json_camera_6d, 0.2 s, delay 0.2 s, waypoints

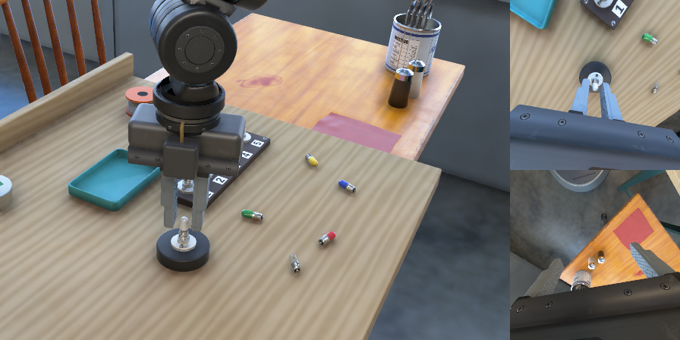R 403 -338 1040, -9 84 54, -86 21 -46, 110. L -77 50 715, -9 84 54, 99 13 -3, 19. Camera 486, 9 -84 -54
{"right": {"position": [0.403, -0.338, 1.040], "rotation": [0.500, 0.502, -0.706, -0.862, 0.208, -0.463], "gripper": 0.110}, "left": {"position": [-0.077, 0.050, 0.715], "rotation": [0.092, -0.529, 0.844, 0.992, 0.127, -0.029], "gripper": 0.019}}

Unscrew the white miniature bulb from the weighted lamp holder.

{"right": {"position": [0.403, -0.338, 1.040], "rotation": [0.500, 0.502, -0.706, -0.862, 0.207, -0.463], "gripper": 0.110}, "left": {"position": [-0.077, 0.050, 0.715], "rotation": [0.794, -0.265, 0.547, 0.601, 0.477, -0.641], "gripper": 0.019}}
